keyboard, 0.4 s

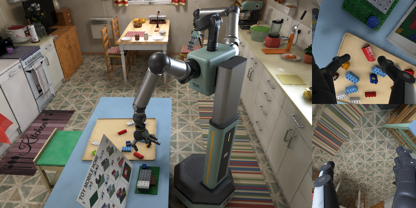R 344 716 1994, 0 100 0, -76 0 -65, 126, tips 0 -75 145, 23 74 147, 0 74 147, -23 74 147. L -114 999 1004, 1 100 1, -93 1 -37, 59, tips 0 39 145, 23 -103 129, 0 -37 147, -23 -103 129. Base. Camera 1112, -2 56 83, 100 3 0

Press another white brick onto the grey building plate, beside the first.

L> a8 f2 w117 q5
